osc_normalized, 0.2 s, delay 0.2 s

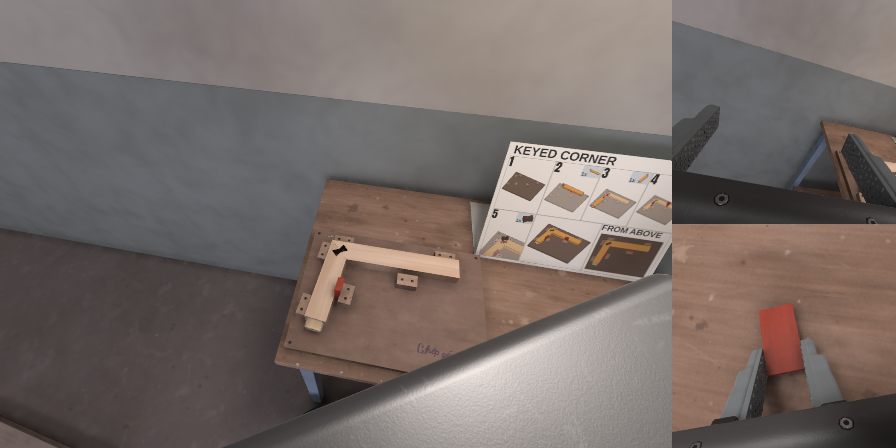R 53 -599 17, 57 -9 -82, -16 -99 0, 31. L 483 390 427, 77 -59 -25, -59 -80 9, 110. Base. Head -20 54. Camera 119 -24 741, 55 -20 -81, -33 -94 0

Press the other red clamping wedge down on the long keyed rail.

[0.054, 0.007, 0.219, 0.028, 0.058, -0.001, 1.00, 0.000, 0.000, 0.000, 0.000, 0.000, 0.000, -1.00, 0.000, 0.000, 0.000, 0.000, 0.000]
